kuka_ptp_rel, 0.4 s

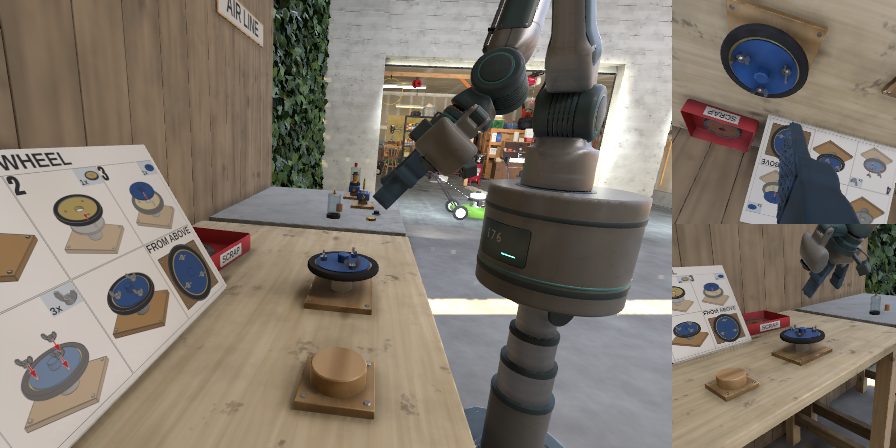R joints -27 27 128 83 -30 -38, 546 122 1022, 59 -26 -76, 41 91 1, 90. Torso joints 271. Base. Camera 816 672 1122, -31 -92 -24, -95 31 5

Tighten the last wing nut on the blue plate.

END
